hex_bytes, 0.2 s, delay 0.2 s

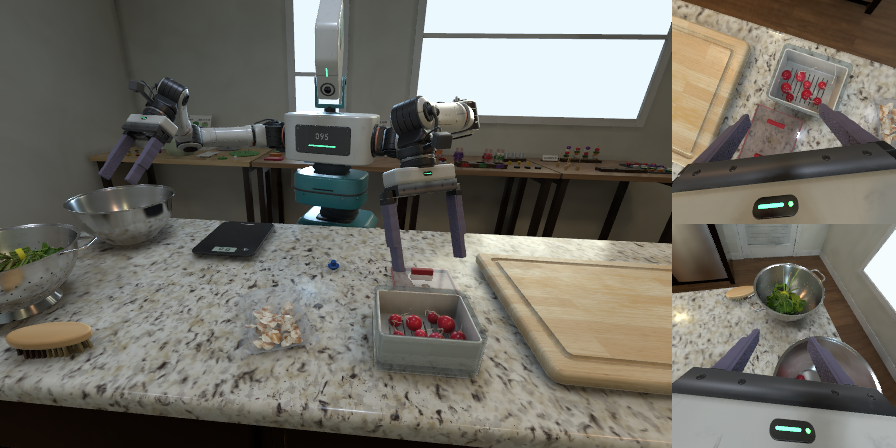R -508 180 719, -31 71 -64, -90 0 43, 89. L 179 269 504, 16 92 -35, -92 1 -40, 128. Base. Camera 391, 1 38 93, 100 -2 0

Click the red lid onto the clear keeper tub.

8008008008008008004D07566F07AB92B81A54F000800800800
